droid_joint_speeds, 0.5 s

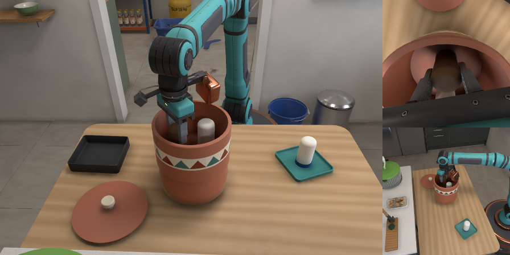R joints 28 10 82 0 87 -145, 683 -333 206, 0 0 -100, -89 -45 0, 46. Camera 1308 -346 705, -79 7 -61, 11 99 -3

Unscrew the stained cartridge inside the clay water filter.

[0.00, 0.00, 0.00, 0.00, 0.00, -0.45, 0.67]
